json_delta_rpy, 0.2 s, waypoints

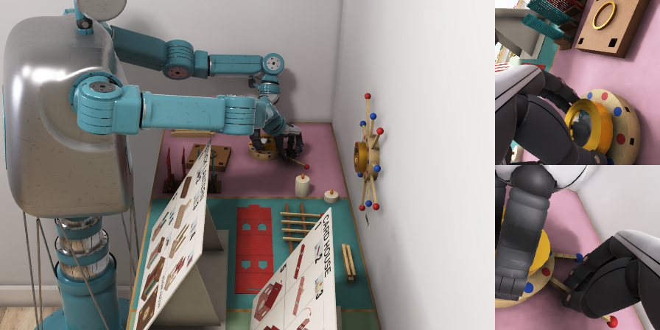R 610 25 22, 6 2 -100, 92 39 6, 2, tips 14 38 124, 22 54 126, 4 56 125. L 567 100 39, 18 -19 -97, 72 69 0, 63, tips 15 -7 124, 21 -85 125, 4 -85 125. Base. Camera -51 -1600 1067, 27 81 -52, 95 -31 1

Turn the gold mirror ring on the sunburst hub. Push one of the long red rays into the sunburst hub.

{"right": {"rotation": {"roll": 0.4, "pitch": 0.2, "yaw": 0.8}, "grip": 0.04, "thumb": {"thumb_x": 0.1, "thumb_y": -0.2, "thumb_z": -0.1}, "index": {"index_x": 1.0, "index_y": 2.0, "index_z": 0.0}, "middle": {"middle_x": 0.0, "middle_y": 2.0, "middle_z": 0.0}}, "left": {"position": {"x": 0.2, "y": 0.0, "z": -9.7}, "rotation": {"roll": 0.3, "pitch": 0.1, "yaw": 0.3}, "grip": 0.50, "thumb": {"thumb_x": 1.5, "thumb_y": -21.0, "thumb_z": -1.9}, "index": {"index_x": 0.2, "index_y": 14.2, "index_z": -0.9}, "middle": {"middle_x": 0.5, "middle_y": 7.2, "middle_z": -1.0}}, "base": {"forward": 0.0, "left": 0.1, "turn_left": 0.0}}
